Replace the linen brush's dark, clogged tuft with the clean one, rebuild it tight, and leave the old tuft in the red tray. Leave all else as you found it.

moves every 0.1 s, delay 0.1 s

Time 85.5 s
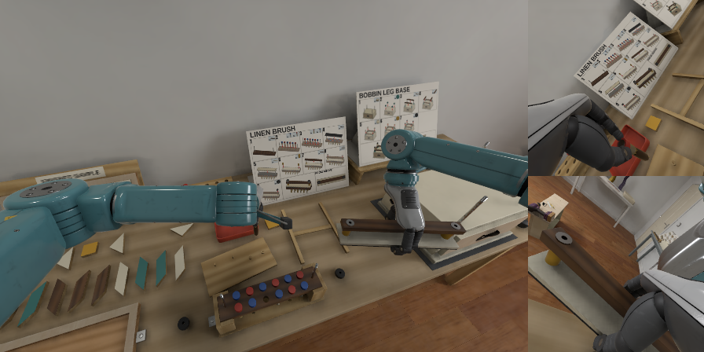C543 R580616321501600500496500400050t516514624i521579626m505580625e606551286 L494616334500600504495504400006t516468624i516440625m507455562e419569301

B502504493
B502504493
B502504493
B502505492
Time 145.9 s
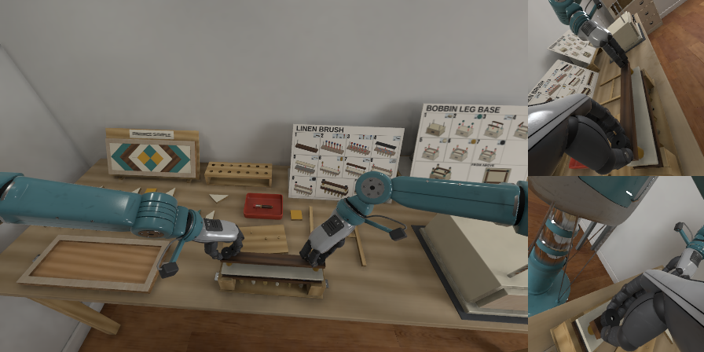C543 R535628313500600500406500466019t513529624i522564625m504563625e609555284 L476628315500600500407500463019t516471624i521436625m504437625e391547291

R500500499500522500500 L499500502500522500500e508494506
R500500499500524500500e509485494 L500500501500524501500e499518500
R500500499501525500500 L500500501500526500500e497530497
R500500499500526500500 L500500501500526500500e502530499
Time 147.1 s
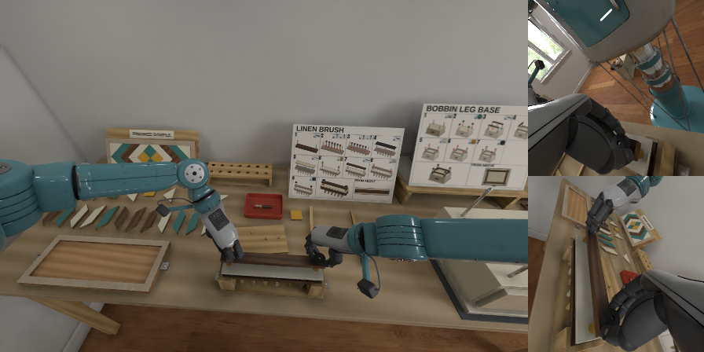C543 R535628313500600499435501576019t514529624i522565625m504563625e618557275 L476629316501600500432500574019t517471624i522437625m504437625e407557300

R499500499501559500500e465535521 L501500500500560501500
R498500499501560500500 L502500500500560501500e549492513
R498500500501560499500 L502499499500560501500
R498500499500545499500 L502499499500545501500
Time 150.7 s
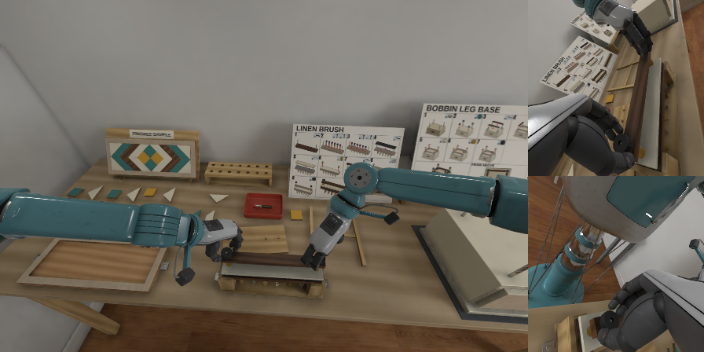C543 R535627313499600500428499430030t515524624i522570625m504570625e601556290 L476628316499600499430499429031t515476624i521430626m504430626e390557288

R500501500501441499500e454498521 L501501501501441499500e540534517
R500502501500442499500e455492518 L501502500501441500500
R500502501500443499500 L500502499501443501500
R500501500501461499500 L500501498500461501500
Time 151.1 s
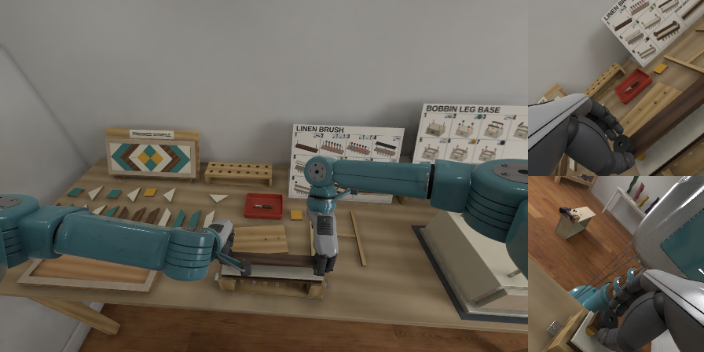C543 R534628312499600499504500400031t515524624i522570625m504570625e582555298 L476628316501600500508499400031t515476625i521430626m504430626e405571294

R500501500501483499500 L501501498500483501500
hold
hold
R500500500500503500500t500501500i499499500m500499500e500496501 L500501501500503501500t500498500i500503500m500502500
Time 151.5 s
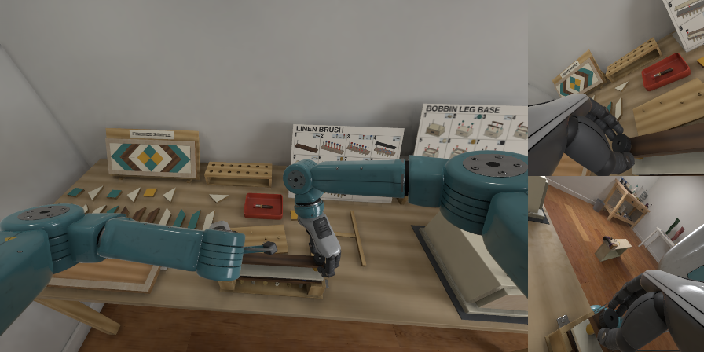C543 R534628313500600500539500408031t515524624i522570625m504570625e576555300 L476628316501600500542500409031t515476625i521430626m504430626e414577296

R500500500500505500500t500505500i499495500m500495500 L500500501500505500500t500494500i500507500m500506500
R500500501500510500500i500495500 L500500500500510500500e491491501
R500500500500517500500t500501500i500495500m500495500 L500500500500517500500t500499500i500505500m500506500
R501500500500533500500t500501500i500499500m500501500 L499501500499533501500t500495498i500504498m500500499
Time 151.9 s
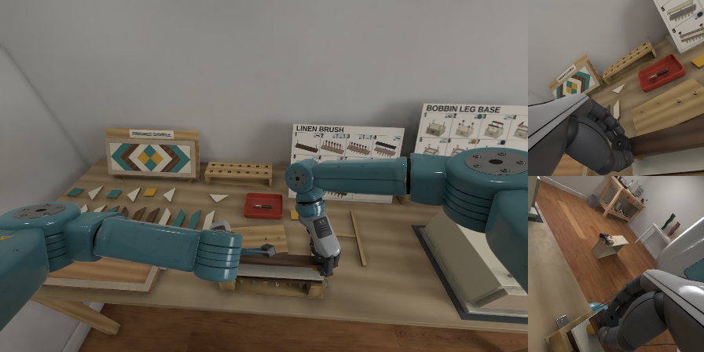C543 R534628313500600500532500405025t515526624i521566626m504566625e577554300 L476628316500600501535500406023t515473625i521435626m504435626e412575296

R501501500500550500500t501508498i500495498m500499499e534505489 L499501500499550501500t500488496i500507497m500501498e457473488
R500500500500558500500t502515496i500492497m500497498 L499500500500558500500t500481494i500510496m500503498
R500500499500559500500t503519495i499490497m500495499e546501479 L499500500500559500500e459466482
R500500499500556501500t504517495i499490497m500497499 L499500500499557500500i499511497m500504499
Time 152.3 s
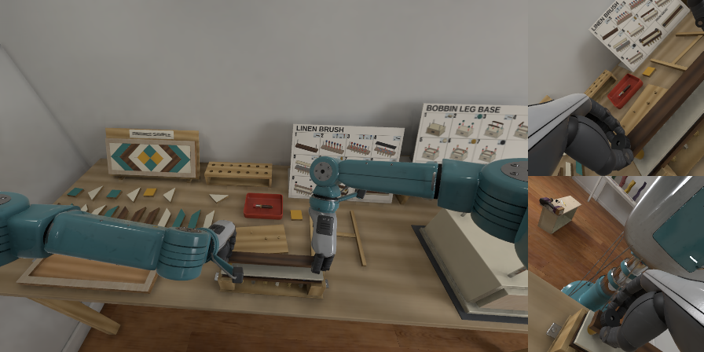C543 R534628313501600500469500405021t514528624i521564625m504564624e589555296 L476628316499600500472500404020t517471624i521437625m504436624e397565292

R500500499500553501500t504518495i499489497m500497499e542496475 L499500500499554500500e486462497
R500499499500543501500 L499500501500543499500
R500499499500531501500t504517495 L499500501500531499500m501505498
R500499499500523501500 L500500501499524500500
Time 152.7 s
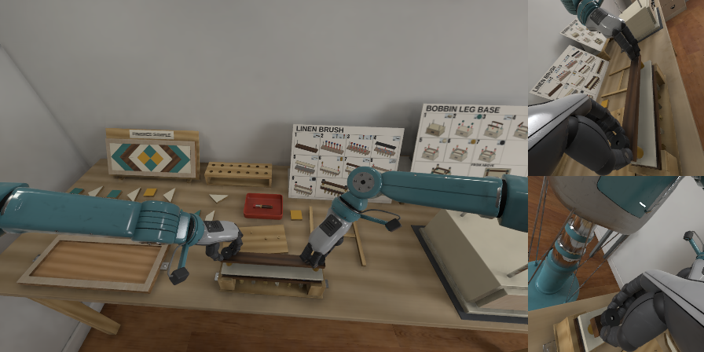C543 R535628313500600500412501452020t514529624i521564625m504563624e605555287 L476629316499600500414500449019t516471624i521437625m504436625e390551290

R499499498500521500500 L500500501499521500500
R499500498500521500500e511491492 L499500501500521500500
R499500498500521500500 L500500502500521500500e508495506
R500500499500523500500e507485495 L500500502500522501500e498519499
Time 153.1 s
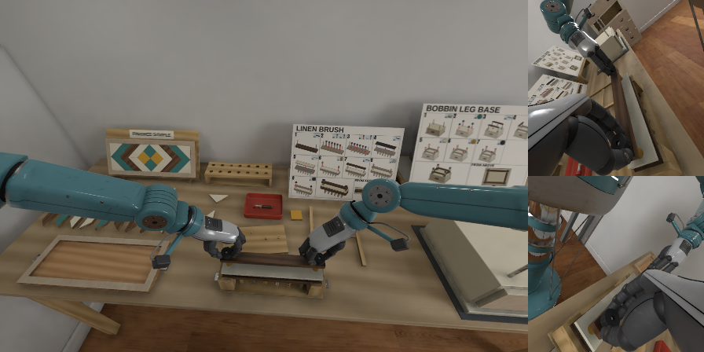C543 R535628313500600500401500484019t514529624i521564625m504563624e611552282 L476629315500600500402500480019t516471624i521437625m504436625e395540294

R499500499500524500500t506517495 L500500501500524500500e497531497
R499500499500525500500e502479499 L500500501500526500500e500530498
R500500498500525500500 L501499501499526500500e505526501
R499500497500525500500 L501499501499526500500
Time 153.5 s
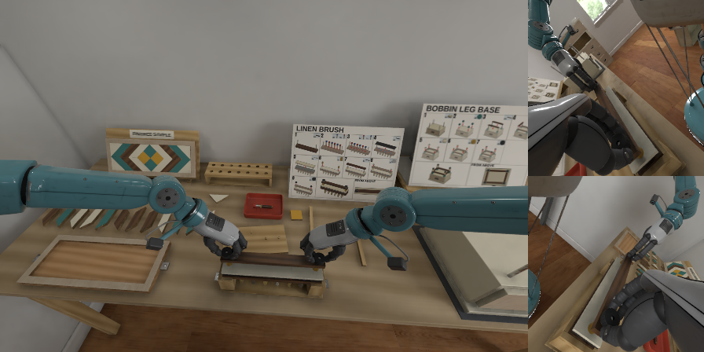C543 R535628313501600500402501519019t515529624i521564625m504563624e613546281 L476629316500600500401500515019t517471624i521437625m504436624e395550294

R499500497500527501500 L501500500500528500500t498484495m500504499
R499500498500529501500 L501499500500530500500
R498500498500530500500 L501499500500530500500
R498500498500535499500 L501500501500535500500e529503515
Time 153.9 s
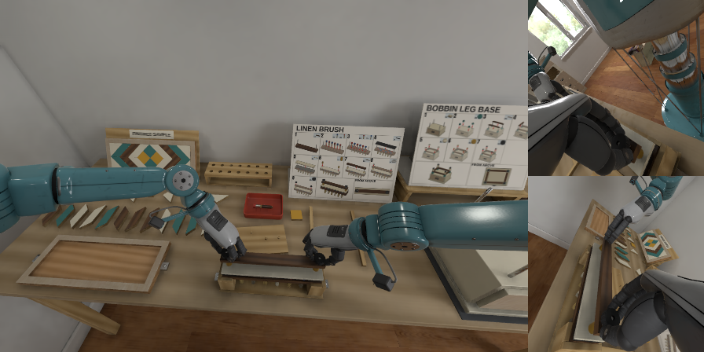C543 R535628313500600500417500555019t515529624i521565625m504563624e617549277 L475628316500600500415500552020t516471624i521437625m504436625e401555297

R499500498500546500500 L502500501500547500500
R498500499501555500500e479533511 L502500500500556501500e549500520
R498500499501559500500 L502499500500559501500
R498500500501560500500e457533525 L502499500500560501500e550494514
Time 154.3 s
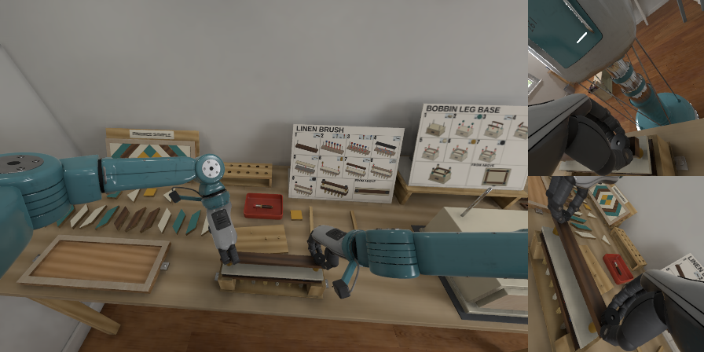C543 R535628313500600499467501594019t515529624i521565625m504563624e614563277 L475629316500600500463500593020t516471624i521437625m504436625e416557304

R498500500501560500500 L502499499500560501500e546490511
R498499500501549499500 L502499499500549501500
R498499499501526499500 L502499499499526501500
L502499499
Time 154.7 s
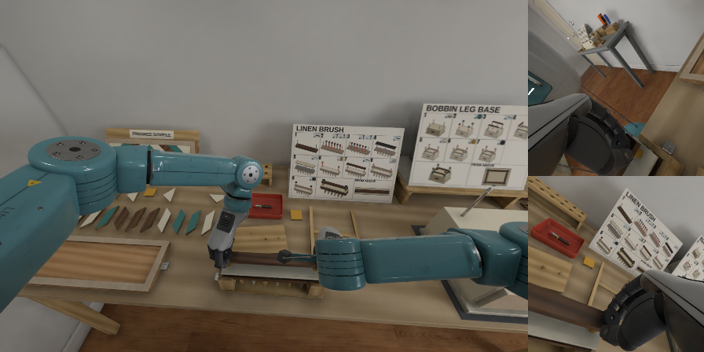C543 R535628313499600500546501589019t515529624i521565625m504563624e596575285 L475629316500600500542500591020t516471624i521437625m504436625e432554308

L502499499500502500500
hold
hold
R498500500500496500500t502509498i500493498m500498499 L502499499500496500500t499491498i500506498m500502499
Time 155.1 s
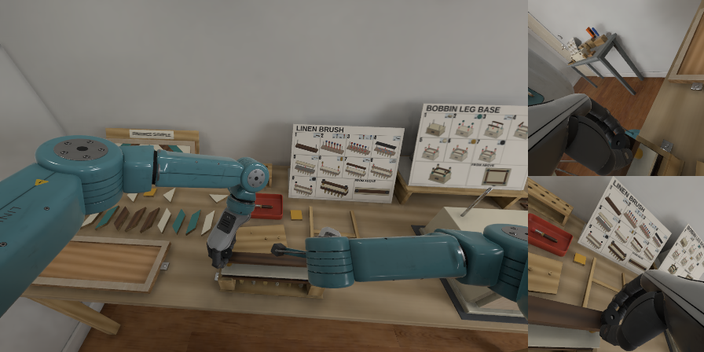C543 R535628312500600500552500585019t515530624i521565625m504563624e594577286 L475629316500600500549500587020t516471624i521437625m504436625e434554308

R498499500500491500500t500501500i500499500m500499500 L502499499500491500500t500499500i500501500m500501500
R499499500500486500500t500499500i500501500m500501500 L502499499500487500500t500501500i500499500m500499500
R498498500500480500500t500499500i500501500m500502500 L502498499500480500500t500501500i500499500m500499500e490499499
R499498500500465500500t500498500i500502500m500502500e529478491 L501498499500465499500t500502500i499498500m500498500
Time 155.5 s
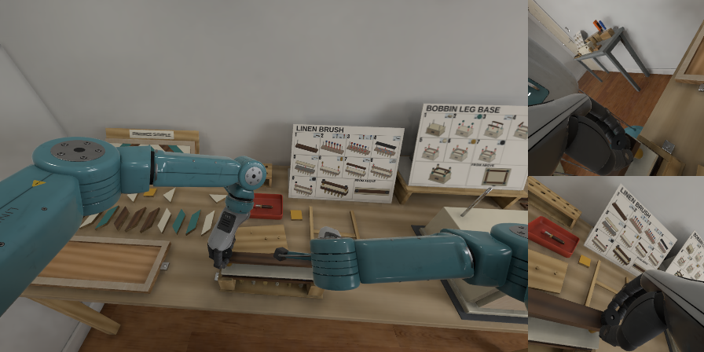C543 R535628313500600500539500592022t515528624i521567626m503564624e599574285 L476629316500600500536500593023t516473624i522435626m504435625e431554308

R500498500500450500500t500497500i500502500m500503500 L501498500500450499500t500502500i499498500m500497500
R500498500500442500500 L500499500500443500500t500503500i499498500m500497500e456503489
R500499499500441500500 L500499500500442500500
R501499499500445501500t500499500m500502500e524466485 L500499500500445499500t500500499e453498483
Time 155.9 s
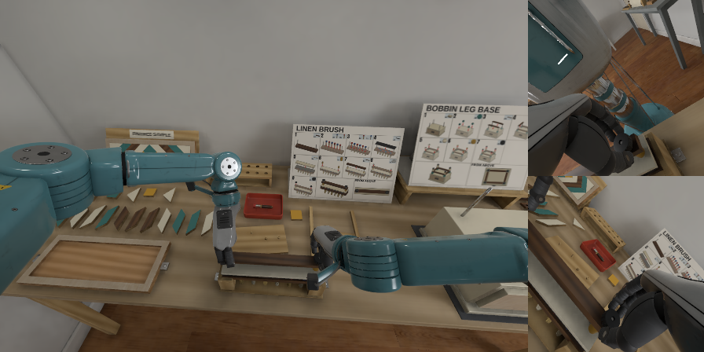C543 R534628313501600500479500598027t515526624i521569626m503567624e611565279 L476628316499600500476500597028t516475624i521432626m504432625e419555305

R501500500499449501500t500499500 L499500500500449499500t500499500i500498500m500499500
R500499501499457501500m501501501 L499500500500457499500t500500501
R500499502500467501500 L500500499500467499500t500501501e475495486
R500499501500473501500t500499500 L500500499500474499500
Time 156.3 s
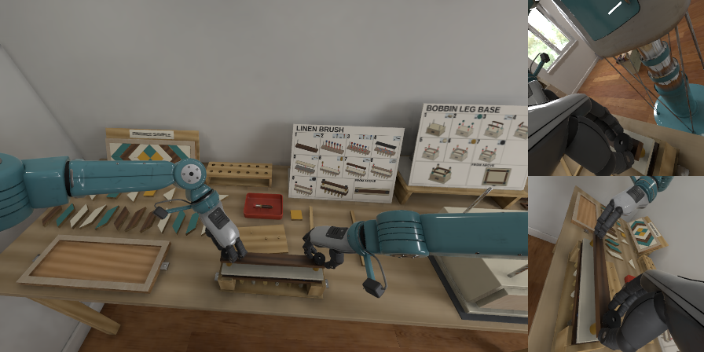C543 R535628312501600499419501558029t515525624i521570626m504569625e617550277 L476628316499600500417499555030t516475624i521430626m504431625e402554298

R501500501500476500500m500501500 L500500500500476499500
R501500502500477500500e492493508 L500501500500476499500e488490493
R500500501500476500500e499515501 L499501500500476500500
R500500499500476500500e501525498 L500500500500477500500e495482498
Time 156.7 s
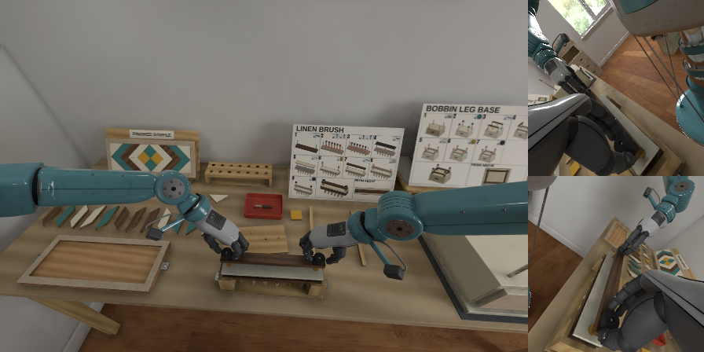C543 R535628313500600500403500525030t515524624i521570626m504570625e613542281 L476628316500600500402500520031t516476625i521430626m504431625e396551294

R500500499500476500500e499526499 L500500500500477500500
R500499500500476500500e496524501 L500499500500476500500e502478501
R500500500500476500500 L500500499500476500500
R500500500500474500500 L501500499500474500500
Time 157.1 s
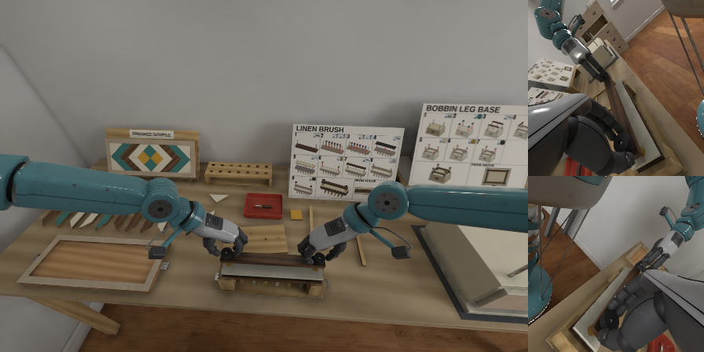C543 R535627313500600500401500490031t515524624i521570626m504570625e613552281 L476628316500600500401500486031t516476625i521430626m504431625e395542294

R499501499500471500500 L500501500500471500500
R499500500500469500500 L499500502500468499500
R500500500500466500500 L499499502500465499500
R500500501500456499500 L500499501501456500500e504532497
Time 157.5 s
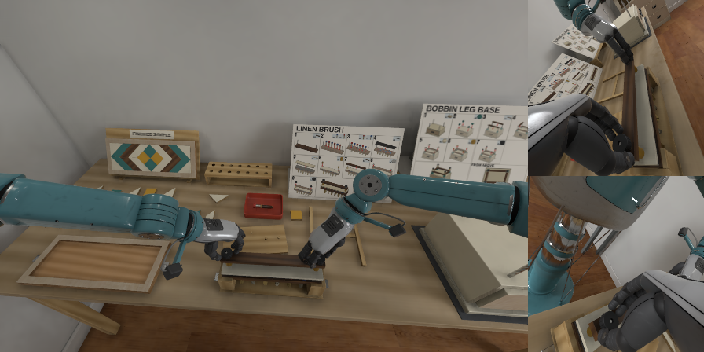C543 R535627312500600500413500450031t515524624i521570626m504570625e606557286 L476628316500600499415499448031t516476625i521430626m504431625e390551290

R500501500500447499500 L501500501501446500500
R500501501500443500500e454498524 L501500501501442499500e532533515
R500502501500442500500e455493521 L500501500501441499500
R500502501501441499500e457490517 L501502500501441500500
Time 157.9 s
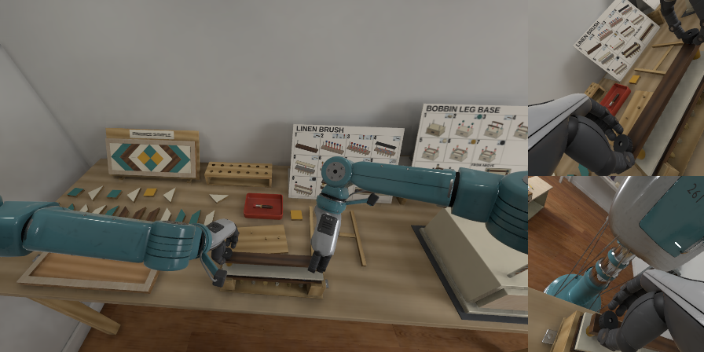C543 R535628312499600499468499405031t515524624i521570626m504570625e590558295 L476628316500600499471499404031t516476625i521430626m504431625e397564291

R500502500501447499500 L501502499500447501500
R500501500501468499500 L501501498500468501500
R501501500501488499500
L500501500500498501500
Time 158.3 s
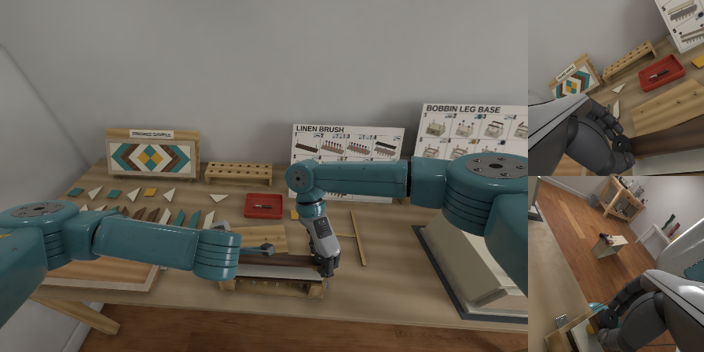C543 R534628312499600499537500407031t515524624i521570626m504570625e577555300 L476628316501600500540500409031t515476625i521430626m504431625e413576296

L500501500
hold
R500500500500501500500t500503500i500495500m500497500 L500500500500501501500t500496500i500506500m500503500
R500500500500502500500t500505500i500493500m500495500 L500500500500503501500t500494500i500507500m500505500
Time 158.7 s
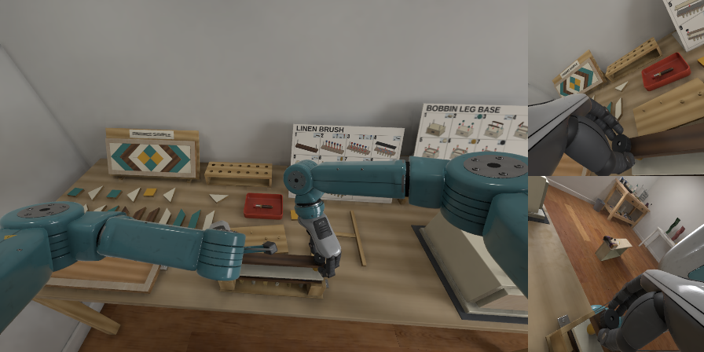C543 R535628313500600500539500408031t515524624i521570626m504570625e576555300 L476628316500600500542500409031t515476625i521430626m504431625e414576296

R500500500500505500500m500495500 L500500500500505500500i500507499m500505500
R500500500500510500500t500499500i500498499m500495500 L500500500500510500500t500500499i500503499m500505500
R500500500500518500500t501504499i500495498m500500499e509500498 L500500500500518500500t500494498i500505498m500500499
R500500500500536500500t501511498i499491498m500499499 L500501500500535500500t500487497i500510498m500501499e469478494
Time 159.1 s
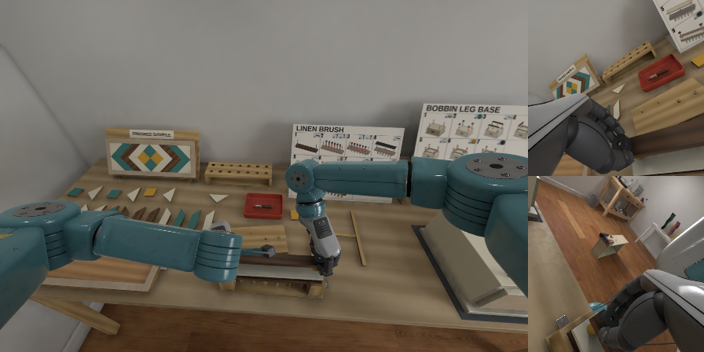C543 R535628313500600500531500405024t515526624i521565626m504564625e577555300 L476628316500600500534500406023t516473625i521435626m504436625e412575296

R500500500500551500500t502518495i499488496m500497498 L500501500499551500500t501480494i500513496m500503498
R500500500500558500500t503518495i499487496e542504483 L499500500499558500500
R500500500500558501500t504518495i499486496m500496499 L499500500500559500500i499512496m500505498
R500500500500556501500e545499476 L499501500500557500500t500482495e473465489
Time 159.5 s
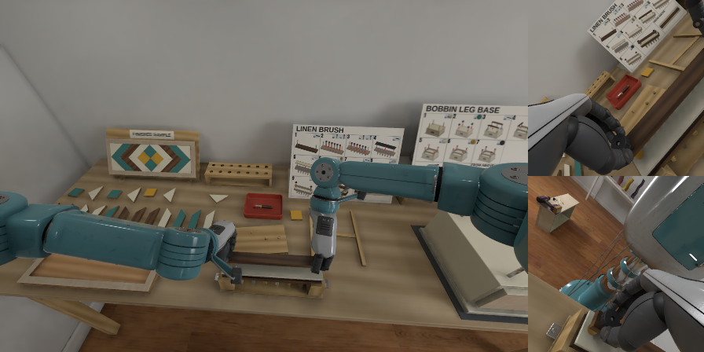C543 R535629313501600500466501406020t513528624i521563625m504563624e590557296 L476629316500600499470499405019t516471624i522437625m504436624e397565292

R500500500500553501500 L499501500499553500500
R500500500500542501500 L499500501499542500500m501504499
R500500499500530501500e521495485 L499500502500530499500
R500500499500523500500t505516495m500498499 L500500501500524499500
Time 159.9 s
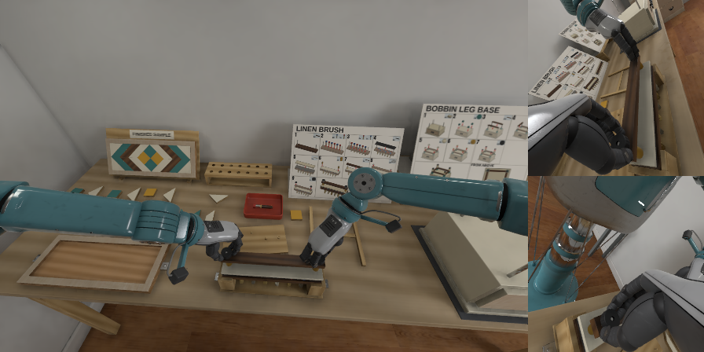C543 R534629313500600500411500453019t513528624i521563626m504562624e606556286 L476629316499600500413499450019t516471624i521437625m504436624e390550290

R500500499500521500500t505517495 L499501501499522500500
R500500499500521501500t505518494 L499501502500521501500e515481511
R500500499500522500500e510489493 L500500502500521501500e504505503
R500500499500524500500t505518495 L500500501500524500500e497525498
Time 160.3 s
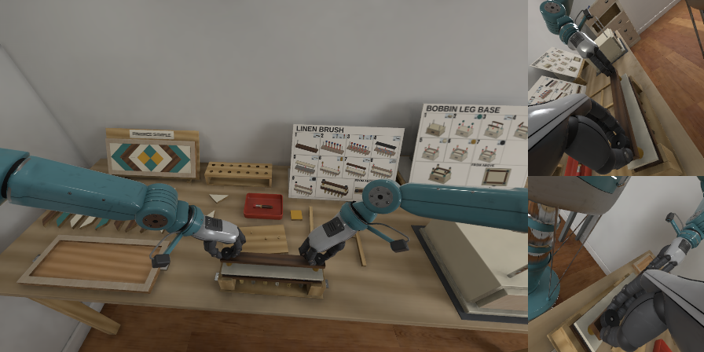C543 R534628313500600500401500485019t514528624i521563626m504562624e611554282 L476629316500600500402500481019t516471624i521437625m504436625e396540295

R500500499500526500500e507483496 L500500501500527500500e497532496
R500500499500526500500 L501500501500527500500e502532499
R500501499500526500500 L501500501499527500500e508528502
R500501498500527500500 L501500501499529500500
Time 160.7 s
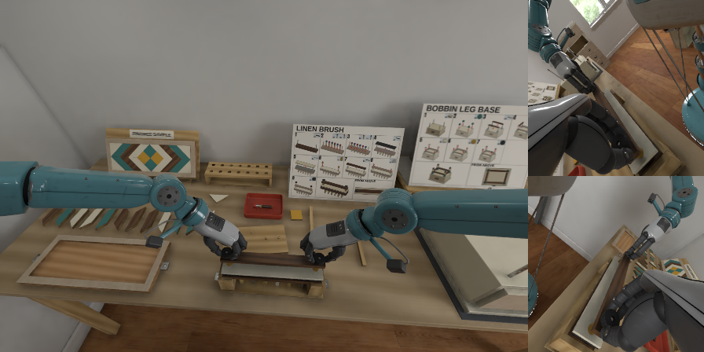C543 R535628313500600500402500522019t514528624i521564626m504562624e614547280 L476629316500600500402500518019t517471624i521437625m504437625e395551294

R500500498500529500500 L501500501500530500500
R500501498500530500500 L501500500500530500500
R499501499500533499500 L501500500500532500500
R499501499500543499500e496529498 L501500500500542501500
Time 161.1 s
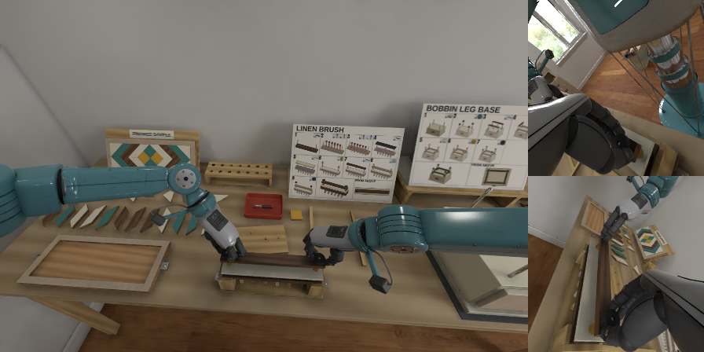C543 R535628313500600500420500560019t513529624i521564626m504563624e618553275 L476629316500600500418500557019t517471624i521437625m504437624e402557297

R499501499500553500500 L501500500500553501500
R500501499501558500500t507517495i500485495m500497499e472535516 L502500500500559501500e552499519
R499500499501560499500 L502500500500560501500e551493516
R499500499501560499500 L502500500500560501500t498482494e548490512
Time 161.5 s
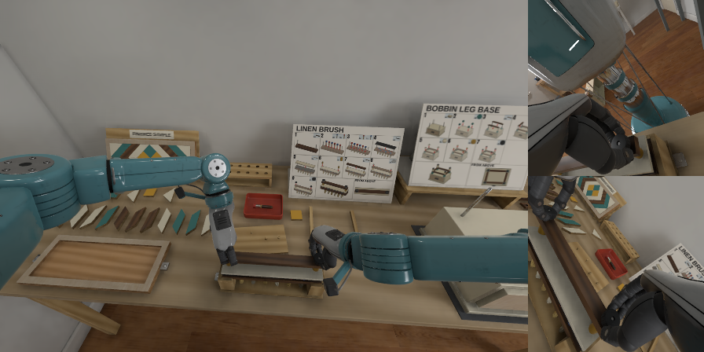C543 R535629313499600499479501598019t513529624i521564626m504563624e612566278 L475629316500600500476500597019t517471624i521437625m504437624e418558304

R499500499500556499500 L502500500499556501500
R498500499500535499500 L502500499499536501500
R498500499500513499500
hold
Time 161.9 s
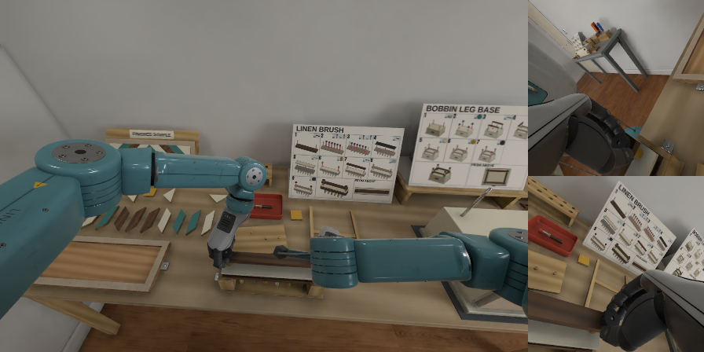C543 R535629313499600500550501586019t514529624i522564626m504562624e595578284 L475629316500600499547500588019t517471624i521437625m504437625e433555308

hold
R498500499500496500500t503509498i499492498m500499500 L502500499500497500500t499491497i500507498m500502499
R498500499500492500500t500499500i500499500m500499500 L502500499500492500500t501500500i500501500m500501500
R499499500500486500500i500501500m500501500 L502499499500487500500t500501500i500499500m500499500
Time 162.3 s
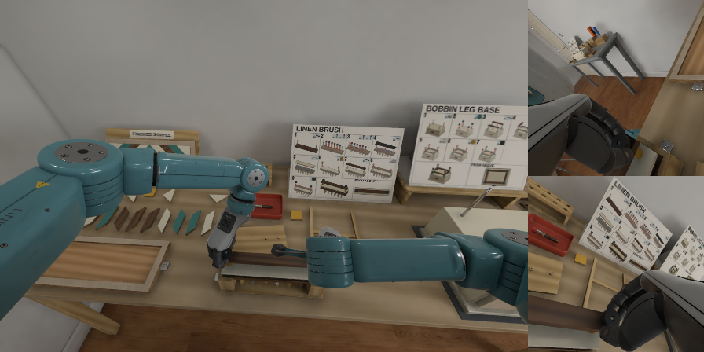C543 R535629313500600500551500586020t514529624i522564626m504563624e595578284 L475629316500600500547501588020t517471624i521436626m504436625e434555308

R499499500500479499500t500498500i500501500m500502500e516487498 L501498499501480500500t500501500i499498500m500498500e489499499
R499498500500465499500t500498500i500501500m500503500 L501498499501465500500t499502500i499498500m500497500
R499498500499450500500t500497500i500502500m500503500 L501498499500450499500t500502500i500498500m500497500e464502493
R500499499499443500500t500497500i500503500m500504500 L500499500500443499500t500503500i500497500m500497500
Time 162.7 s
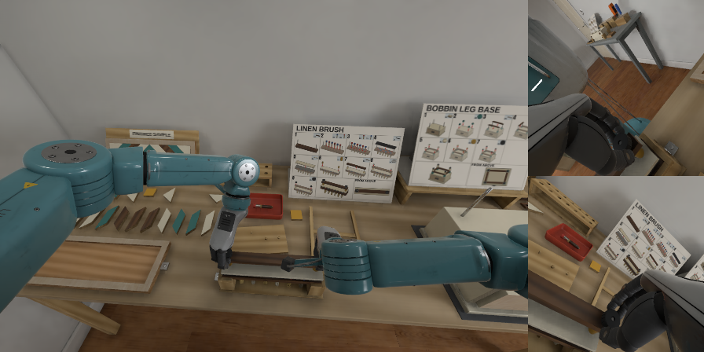C543 R534628313500600500521500598024t514526624i522566627m504565624e602573283 L476628316500600501517500599025t517474624i521433626m504434625e428555307

R501499499500442500500i500504499e536465478 L499499500500442500500t500503500e453500486
R501499500500445501500t501499500 L499500500499446500500t499501500
R501499500500450501500i499501499 L499500500499450499500m500499500
R500500501500457501500m500501501e503468505 L500500500500457499500e465495483
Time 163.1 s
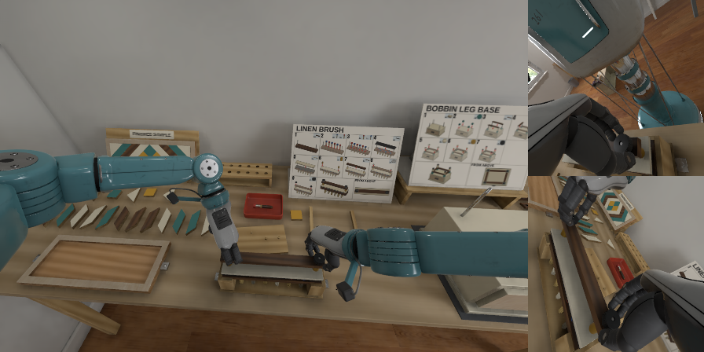C543 R534628312501600499442501582030t514524624i522570626m504569624e617559275 L476628316499600500440499580031t517477624i521431626m504431625e410556302

R500499502500466501500 L500500500500466499500t499500500
R501499502500473501500e490466515 L500500500500473499500
R501500501500475500500 L500500500500475499500
R501500502500476499500e492490509 L499500499500475500500
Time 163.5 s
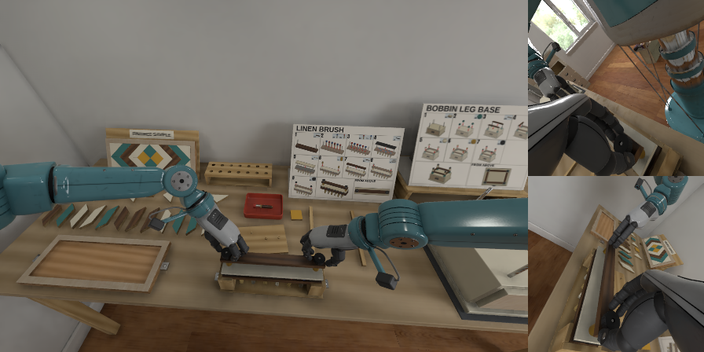C543 R534628312500600500409500541031t515524624i521570625m504570625e616546279 L476628316500600500407500538031t516476624i521430626m504431625e398554295

R500500501500475500500e499516501 L499500500500475500500e491485495
R500500499499474500500e501527498 L500500500501475500500
R500500499500474500500e497528500 L500500500501474500500e497480499
R500500500500474500500 L499500500500474500500
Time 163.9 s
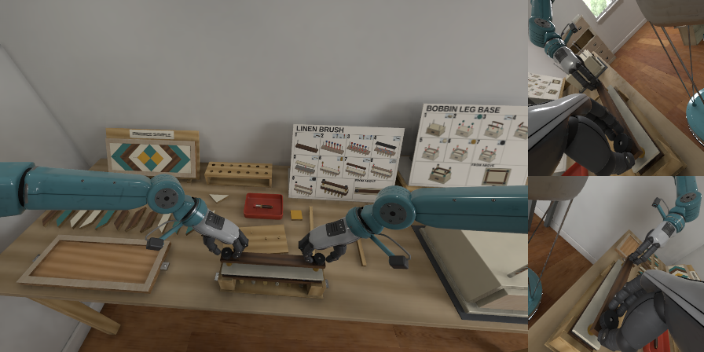C543 R535628313500600500400500506031t515524624i521570625m504570625e613548281 L476628316499600500400499502031t515476624i521430626m504431625e394548293

R500500500500473500500 L500500499499474499500
R500500500500471500500 L501500499499471499500
R499501500500469500500 L500500500500469500500
R499500500500468500500 L500500502501468500500
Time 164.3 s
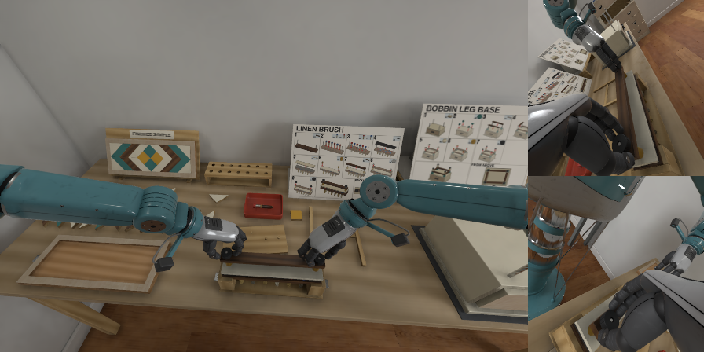C543 R535628313500600500408500461031t515524624i521570625m504570625e607556285 L476628315500600499409499458031t515476624i521430626m504431625e390550290

R500500500500462500500 L500500502501461500500
R500500501500451500500e462501524 L500500501501450500500e511532502
R500501500500444499500 L500500501501443499500
R500502501501442499500e454497522 L501500501501441499500e538533516
